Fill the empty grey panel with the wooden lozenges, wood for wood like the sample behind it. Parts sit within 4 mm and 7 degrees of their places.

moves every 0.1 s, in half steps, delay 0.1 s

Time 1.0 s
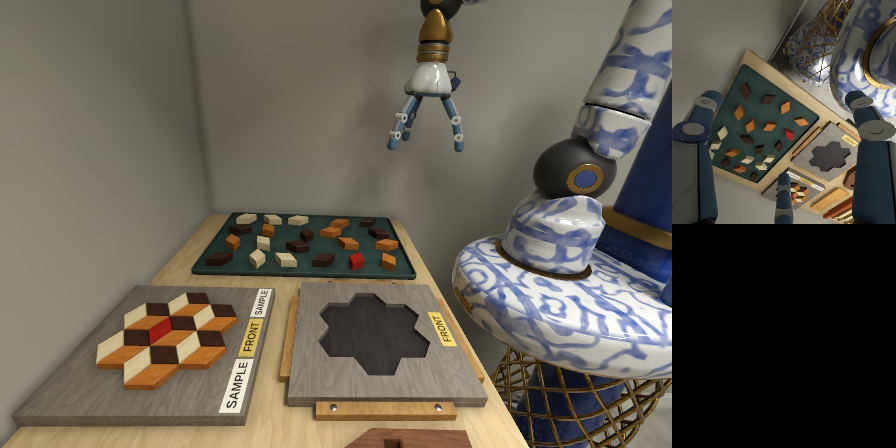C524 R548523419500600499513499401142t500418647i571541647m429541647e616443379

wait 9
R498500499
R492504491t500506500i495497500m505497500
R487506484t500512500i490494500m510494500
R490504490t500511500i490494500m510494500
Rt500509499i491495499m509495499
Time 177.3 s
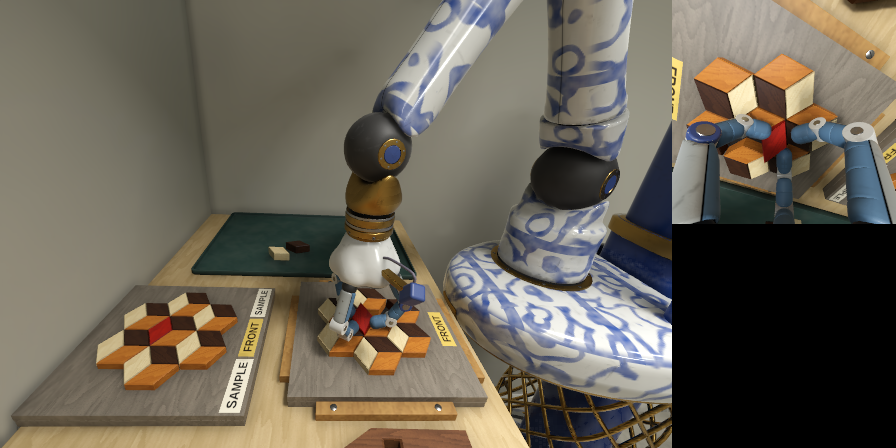C524 R514577337500600500400500503026t500476633i515509630m481511633e564452355

hold
hold
Rt500502499m502497499
Rt500501500m501500500
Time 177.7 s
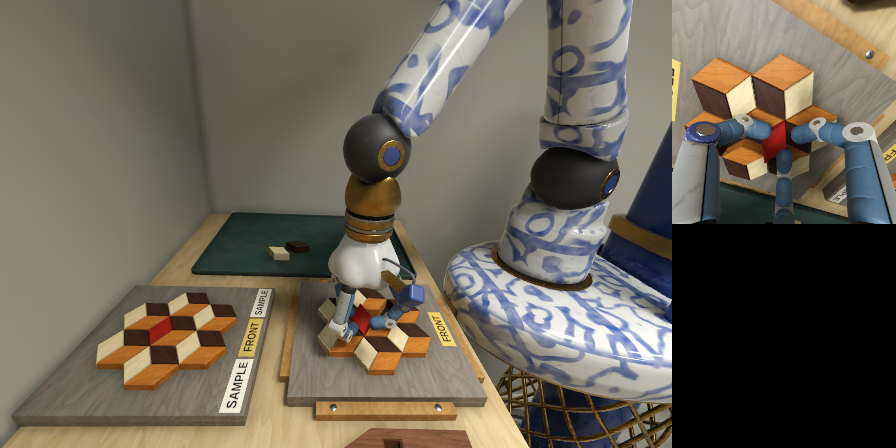C524 R514577337500600500400500503026t500476633i515509630m481511633e563452355

Rt500499500i501501500m499501500
Rt500498500i502501500m498501500
Rt500497500i503502500m497501500
Rt500496500i503502500m497501500
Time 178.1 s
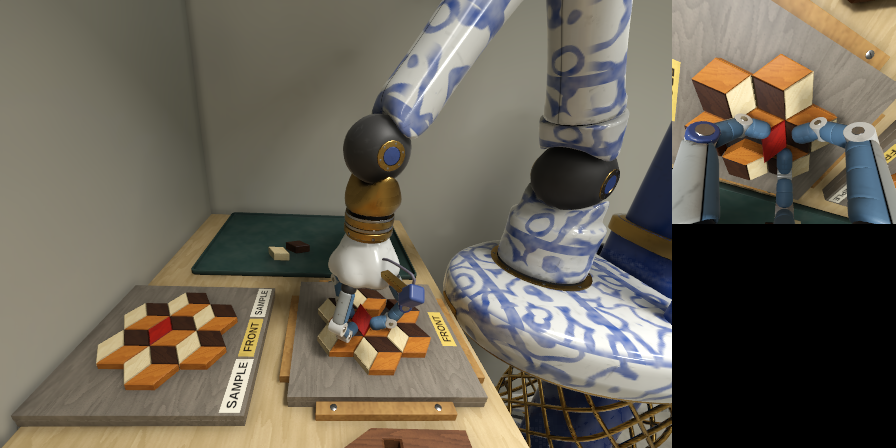C524 R514577337500600500400500503029t500475633i516509630m480512633e563452355

Rt500495499i508504501m495503499
Rt500497500i507504502
Rt500499500i506503502
Rm499500500
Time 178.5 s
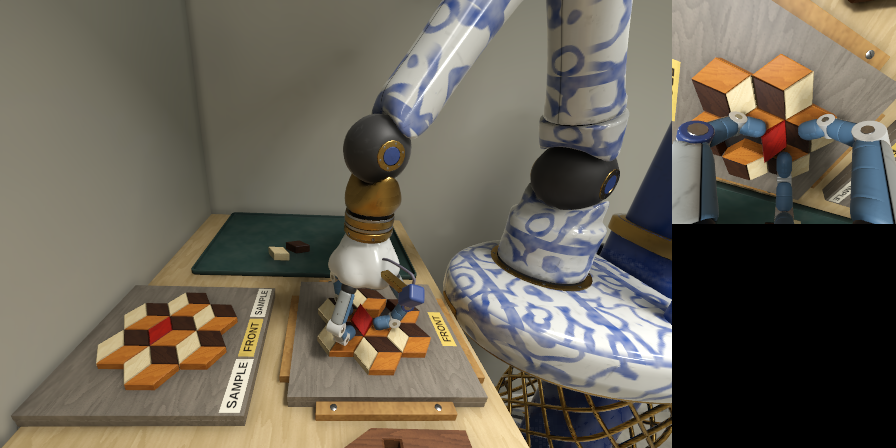C524 R514577337500600500400500503042t500470633i524514632m475515633e563452355

R500494500
R500482500
R496472507500504500500
R492468519501514498500
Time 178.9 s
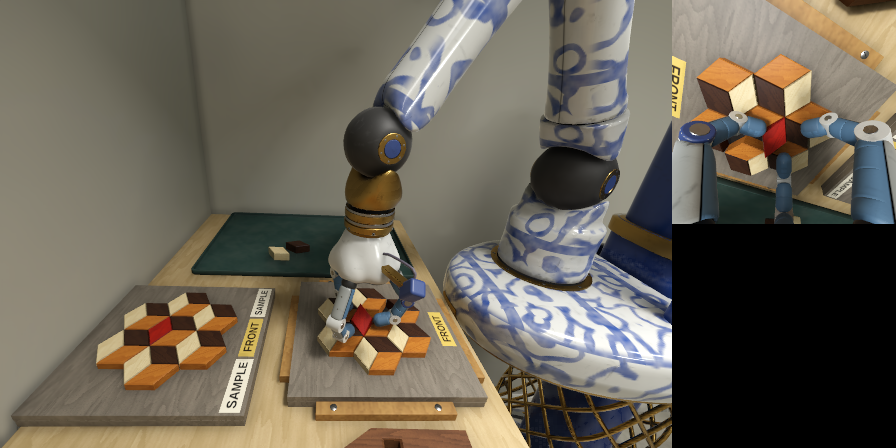C524 R514573338500600500400500504042t500470633i525514632m475515633e565451356

R485474537501526498500
R479486555500540500500
R471496570500552500500
R468498577500558500500
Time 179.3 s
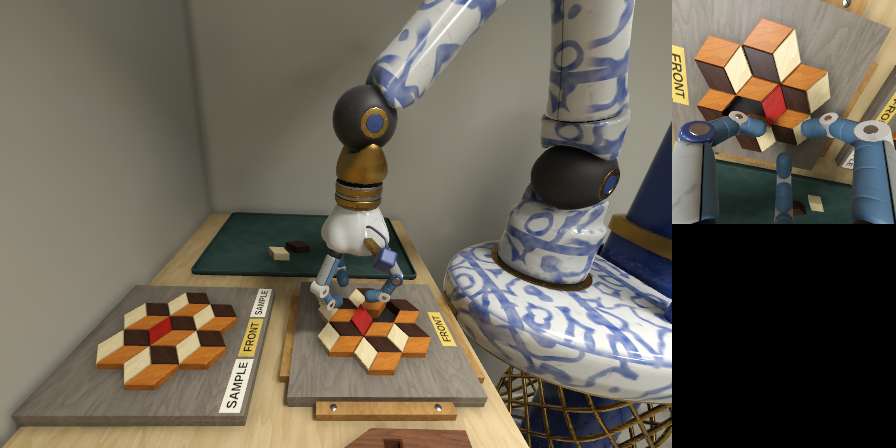C524 R510570347501600500404501527042t500470633i525514632m475515633e566450359

R467500582500560500500
R467500584502562501500
R469500583503560500500
R470500581503560500500
